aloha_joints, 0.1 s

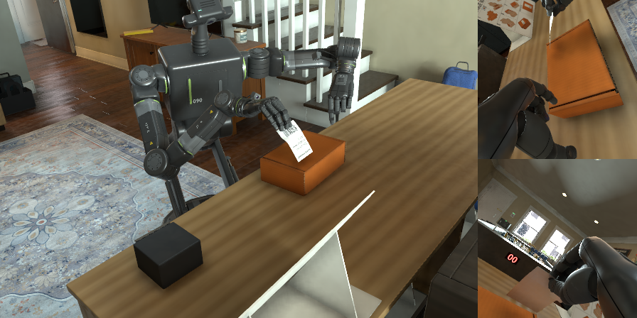R joints 61 5 -54 117 -12 -64 45, 551 120 187, 72 39 -58, 51 28 82, 0, tips 15 42 123, 20 52 125, 4 52 125, -12 45 120, -28 49 109. L joints 92 80 -58 110 102 -77 -11, 464 340 143, -4 4 -100, -73 68 5, 48, tips 15 -3 124, 15 -90 126, 6 -43 75, -10 -40 66, -22 -39 60. Torso joints 141. Base. Camera 1626 -391 728, -83 28 -48, 34 94 -6
[1.609, 1.390, -1.006, 1.926, 1.785, -1.351, -0.194, 0.50, 0.015, -0.003, 0.124, 0.015, -0.090, 0.126, 0.006, -0.043, 0.075, -0.010, -0.040, 0.066, -0.022, -0.039, 0.060, 1.065, 0.086, -0.946, 2.037, -0.210, -1.113, 0.784, 0.00, 0.015, 0.042, 0.123, 0.020, 0.052, 0.125, 0.004, 0.052, 0.125, -0.012, 0.045, 0.120, -0.028, 0.049, 0.109, 0.141, 0.000, 0.000, 0.000]

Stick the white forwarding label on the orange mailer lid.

[1.609, 1.389, -1.006, 1.926, 1.784, -1.351, -0.194, 0.50, 0.015, -0.003, 0.124, 0.015, -0.090, 0.125, 0.006, -0.043, 0.074, -0.010, -0.040, 0.065, -0.021, -0.039, 0.059, 1.054, -0.016, -0.999, 1.986, -0.283, -1.144, 0.792, 0.00, 0.015, 0.058, 0.117, 0.020, 0.039, 0.120, 0.005, 0.046, 0.122, -0.012, 0.045, 0.121, -0.027, 0.049, 0.109, 0.141, 0.000, 0.000, 0.000]
